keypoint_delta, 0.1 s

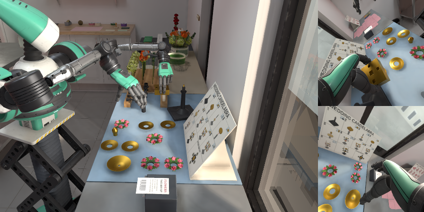R -111 449 900, 0 100 0, 94 0 -34, 96, tips 15 -12 123, 21 106 124, 4 106 125, -13 107 122, -28 104 102. L 19 546 1250, 0 100 -2, -6 2 100, 72, tips 16 -3 125, 24 -90 125, 6 -90 125, -10 -43 56, -22 -42 51. Base. Camera 743, 0 46 89, 100 -1 0

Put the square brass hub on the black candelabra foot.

R500500500 L547473508498500484505501516t501472498i499514500m500513499r500500500l500500500 B500500500
